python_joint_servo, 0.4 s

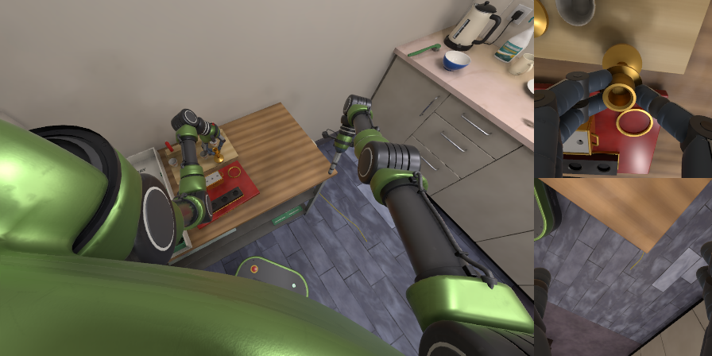R joints -12 61 15 9 -115 13, 665 -76 169, 0 0 -100, 100 0 0, 126, tips 0 -75 146, 12 74 147, -12 74 147. L joints 35 18 82 38 -86 110, 547 460 118, 0 0 -100, 79 -61 0, 18, tips 0 17 145, 12 -18 146, -12 -19 146. Torso joints 705. Base. Camera 97 26 911, 44 17 -88, 35 -94 0
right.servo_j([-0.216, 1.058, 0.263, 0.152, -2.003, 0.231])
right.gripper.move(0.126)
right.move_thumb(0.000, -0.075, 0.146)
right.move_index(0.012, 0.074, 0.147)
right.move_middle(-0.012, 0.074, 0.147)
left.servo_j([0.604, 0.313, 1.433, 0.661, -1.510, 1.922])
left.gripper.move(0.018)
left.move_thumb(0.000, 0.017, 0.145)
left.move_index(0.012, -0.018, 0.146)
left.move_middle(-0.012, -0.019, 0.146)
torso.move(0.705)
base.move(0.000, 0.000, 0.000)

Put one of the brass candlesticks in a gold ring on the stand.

right.servo_j([-0.217, 1.060, 0.258, 0.152, -2.000, 0.231])
left.servo_j([0.454, 0.097, 1.766, 0.515, -1.384, 2.322])
left.gripper.move(0.003)
left.move_thumb(0.000, 0.003, 0.140)
left.move_index(0.012, -0.006, 0.142)
left.move_middle(-0.012, -0.006, 0.142)
